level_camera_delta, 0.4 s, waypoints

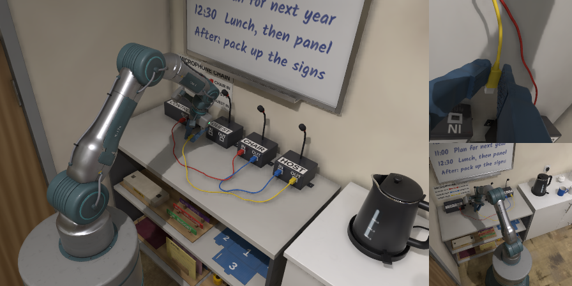R -80 839 1240, -29 95 15, -82 -32 48, 15. Base. Camera 1663, 2 57 82, 100 -3 0

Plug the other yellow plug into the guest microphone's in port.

R548516531501526499485 B500500500
